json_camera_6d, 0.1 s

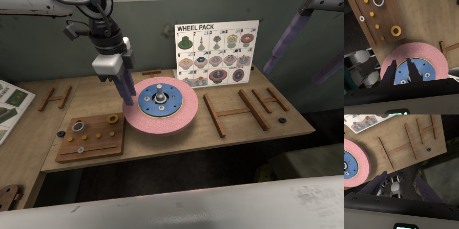R 290 -102 295, 0 59 81, 93 29 -21, 96. L -143 -60 425, 0 58 82, 5 -81 58, 34. Base. Head -5 54. Camera 481, 0 -59 -81
{"right": {"position": [0.290, -0.102, 0.295], "rotation": [0.360, -0.756, 0.547, 0.933, 0.292, -0.211], "gripper": 0.096}, "left": {"position": [-0.143, -0.060, 0.425], "rotation": [-0.999, -0.043, 0.026, 0.050, -0.815, 0.578], "gripper": 0.034}, "base": [0.000, 0.000, 0.000], "head": [-0.095, 0.943]}

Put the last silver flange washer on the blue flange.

{"right": {"position": [0.290, -0.102, 0.295], "rotation": [0.360, -0.756, 0.546, 0.933, 0.291, -0.212], "gripper": 0.096}, "left": {"position": [-0.181, -0.031, 0.417], "rotation": [-0.998, -0.057, 0.036, 0.067, -0.809, 0.584], "gripper": 0.034}, "base": [0.000, 0.000, 0.000], "head": [-0.096, 0.943]}
